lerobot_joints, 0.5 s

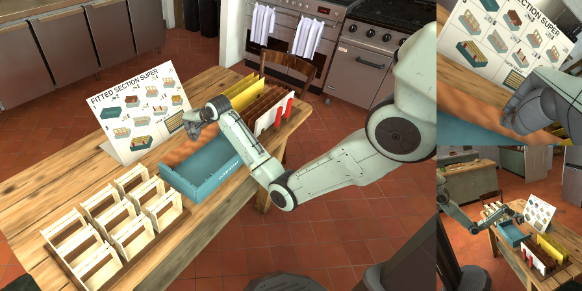R joints -23 20 97 -3 -76 2, 663 252 104, 8 1 -100, 94 35 7, 0, tips 20 46 149, 23 63 151, 8 53 82, -14 50 73. Torso joints 617. Base. Camera -170 447 871, 68 -25 -69, -32 -95 2
{"j1.pos": -22.6, "j2.pos": 19.9, "j3.pos": 97.3, "j4.pos": -2.6, "j5.pos": -76.0, "j6.pos": 1.6, "grip.pos": 0, "thumb_x.pos": 19.6, "thumb_y.pos": 45.7, "thumb_z.pos": 149.0, "index_x.pos": 22.5, "index_y.pos": 63.5, "index_z.pos": 150.6, "middle_x.pos": 7.9, "middle_y.pos": 53.1, "middle_z.pos": 81.9, "ring_x.pos": -13.6, "ring_y.pos": 49.5, "ring_z.pos": 73.1, "t1.pos": 617.0, "forward.pos": 0.0, "left.pos": 0.0, "turn_left.pos": 0.0}

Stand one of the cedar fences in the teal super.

{"j1.pos": -22.6, "j2.pos": 19.7, "j3.pos": 97.1, "j4.pos": -2.6, "j5.pos": -75.5, "j6.pos": 1.7, "grip.pos": 0, "thumb_x.pos": 20.5, "thumb_y.pos": 49.7, "thumb_z.pos": 148.0, "index_x.pos": 22.5, "index_y.pos": 59.5, "index_z.pos": 149.6, "middle_x.pos": 7.9, "middle_y.pos": 53.1, "middle_z.pos": 81.8, "ring_x.pos": -13.6, "ring_y.pos": 49.6, "ring_z.pos": 73.1, "t1.pos": 617.0, "forward.pos": 0.0, "left.pos": 0.0, "turn_left.pos": 0.0}
